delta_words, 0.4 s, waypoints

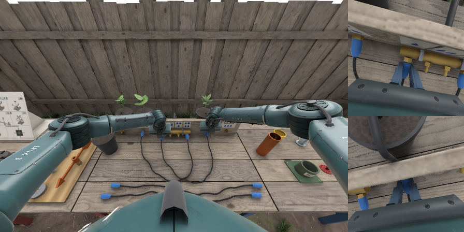R 203 559 480, 1 96 27, 100 -1 1, 18. L -75 559 453, -1 96 27, 100 1 0, 18. Base. Head 0 41. Camera 609, 0 66 75, 100 0 0

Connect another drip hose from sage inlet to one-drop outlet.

R away 14 tipaway 2 tipleft 1 close 18 L up 1 away 15 tipaway 1 close 18 B501500500
